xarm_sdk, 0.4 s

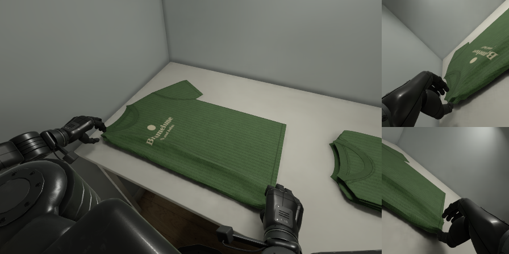R 329 -2 58, 39 8 -92, 90 19 40, 32, tips 15 23 124, 21 70 126, 4 70 126, -12 71 122, -28 72 110. L 202 596 53, 37 18 -91, -90 -18 -40, 26, tips 15 -26 124, 21 -68 125, 4 -68 125, -13 -68 122, -27 -70 110. Base. Head 37 46. Camera 80 51 562, 52 42 -75, 60 -80 -3
right.set_servo_cartesian([328.9, -1.5, 57.8, 156.6, 0.3, 101.6])
right.set_gripper_position(282)
right.move_thumb(14.9, 23.1, 124.4)
right.move_index(20.8, 69.9, 125.8)
right.move_middle(3.8, 70.0, 125.5)
right.move_ring(-12.5, 70.6, 121.6)
right.move_little(-27.8, 72.2, 109.6)
left.set_servo_cartesian([202.3, 596.3, 53.2, -156.6, 5.2, -76.1])
left.set_gripper_position(233)
left.move_thumb(15.0, -26.2, 124.5)
left.move_index(21.1, -67.6, 125.2)
left.move_middle(3.7, -67.5, 125.5)
left.move_ring(-12.6, -67.9, 121.9)
left.move_little(-27.1, -69.6, 109.5)
base.move(0.0, 0.0, 0.0)
head.move(37.1, 45.7)

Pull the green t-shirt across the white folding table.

right.set_servo_cartesian([337.4, -0.8, 87.6, 159.1, 0.1, 101.7])
right.set_gripper_position(283)
right.move_thumb(14.6, 22.7, 124.1)
right.move_index(20.7, 70.5, 125.2)
right.move_middle(3.8, 70.4, 125.1)
right.move_ring(-12.5, 70.8, 121.6)
right.move_little(-27.5, 71.9, 109.6)
left.set_servo_cartesian([208.5, 597.7, 82.1, -159.6, 5.4, -76.9])
left.set_gripper_position(232)
left.move_thumb(15.0, -26.3, 124.5)
left.move_index(20.8, -68.1, 125.5)
left.move_middle(3.6, -68.1, 125.7)
left.move_ring(-12.6, -67.2, 121.8)
left.move_little(-27.1, -69.8, 109.5)
base.move(0.0, 0.1, 0.0)
